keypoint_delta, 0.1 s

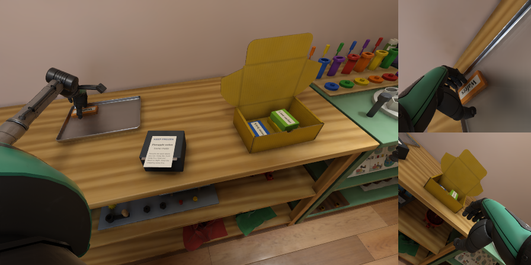R 390 310 183, -2 94 35, -28 -34 89, 55, tips 15 12 124, 21 82 125, 4 82 126, -13 82 122, -27 85 109. L -503 447 594, -33 94 -7, 26 3 -97, 59, tips 15 -10 125, 21 -84 125, 4 -84 125, -13 -85 122, -28 -87 109. Base. Head 27 41. Camera 1341, -3 71 70, 100 4 0

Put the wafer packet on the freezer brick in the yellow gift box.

R500500500499498504501501496t500500500i500501500m500500500r500500500l499500499 L502497508500499500504502492t500500500i500502500m500501500r500500500l500500500 B500500500 E500500
